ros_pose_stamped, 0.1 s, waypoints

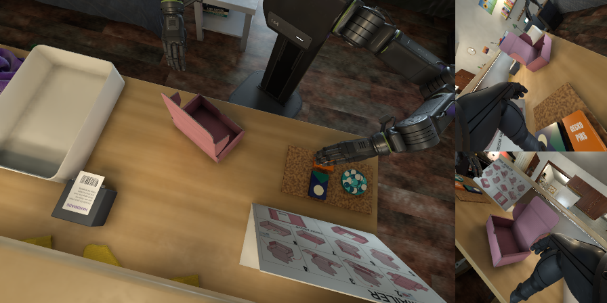R 506 -172 170, 9 18 -98, 78 60 18, 77, tips 13 -6 105, 17 84 106, 3 85 106, -11 85 102, -23 84 88. L 448 394 120, 24 3 -97, -61 78 -12, 81, tips 13 19 98, 17 -100 97, 3 -99 99, -10 -102 95, -23 -97 78. Base. Camera 815 220 711, -28 -15 -95, -63 77 6
right_pose: {position: {x: 0.5056, y: -0.1717, z: 0.1696}, orientation: {x: -0.436, y: -0.895, z: -0.099, w: 0.001}}
right_gripper: {position: 0.0774}
right_thumb: {thumb_x: 0.0130, thumb_y: -0.0056, thumb_z: 0.1047}
right_index: {index_x: 0.0175, index_y: 0.0844, index_z: 0.1056}
right_middle: {middle_x: 0.0034, middle_y: 0.0845, middle_z: 0.1056}
right_ring: {ring_x: -0.0107, ring_y: 0.0850, ring_z: 0.1021}
right_little: {little_x: -0.0230, little_y: 0.0836, little_z: 0.0881}
left_pose: {position: {x: 0.4481, y: 0.3941, z: 0.1203}, orientation: {x: -0.330, y: 0.936, z: -0.024, w: 0.119}}
left_gripper: {position: 0.0806}
left_thumb: {thumb_x: 0.0128, thumb_y: 0.0195, thumb_z: 0.0982}
left_index: {index_x: 0.0173, index_y: -0.0999, index_z: 0.0973}
left_middle: {middle_x: 0.0031, middle_y: -0.0992, middle_z: 0.0985}
left_ring: {ring_x: -0.0100, ring_y: -0.1018, ring_z: 0.0948}
left_little: {little_x: -0.0234, little_y: -0.0974, little_z: 0.0784}
base: {forward: 0.0000, left: 0.0000, turn_left: 0.000}

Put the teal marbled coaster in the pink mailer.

right_pose: {position: {x: 0.5058, y: -0.1721, z: 0.1695}, orientation: {x: -0.435, y: -0.895, z: -0.097, w: 0.001}}
right_gripper: {position: 0.0773}
right_thumb: {thumb_x: 0.0132, thumb_y: -0.0050, thumb_z: 0.1050}
right_index: {index_x: 0.0175, index_y: 0.0842, index_z: 0.1056}
right_middle: {middle_x: 0.0034, middle_y: 0.0844, middle_z: 0.1056}
right_ring: {ring_x: -0.0106, ring_y: 0.0847, ring_z: 0.1018}
right_little: {little_x: -0.0232, little_y: 0.0839, little_z: 0.0877}
left_pose: {position: {x: 0.4138, y: 0.4797, z: 0.0907}, orientation: {x: -0.261, y: 0.951, z: 0.009, w: 0.166}}
left_thumb: {thumb_x: 0.0128, thumb_y: 0.0233, thumb_z: 0.0957}
left_index: {index_x: 0.0183, index_y: -0.1011, index_z: 0.0968}
left_middle: {middle_x: 0.0031, middle_y: -0.1015, middle_z: 0.0980}
left_ring: {ring_x: -0.0100, ring_y: -0.1026, ring_z: 0.0945}
left_little: {little_x: -0.0236, little_y: -0.0984, little_z: 0.0774}
base: {forward: 0.0000, left: 0.0007, turn_left: -0.001}
